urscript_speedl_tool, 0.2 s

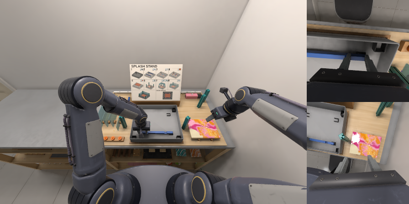R 330 471 316, -7 97 25, 96 0 26, 60. L -77 690 343, 0 100 4, -100 0 1, 43. Base. Head 0 47. Camera 731, 0 73 68, 100 0 0

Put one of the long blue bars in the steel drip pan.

speedl(in_tool([0.000, 0.000, 0.000, 0.00, 0.00, 0.00]), a=5) # right
rq_move(115) # right
speedl(in_tool([0.001, -0.003, 0.025, -0.02, 0.01, 0.00]), a=5) # left
rq_move(178) # left
set_base([0.000, 0.000, 0.00])
set_head([0.00, 0.00])
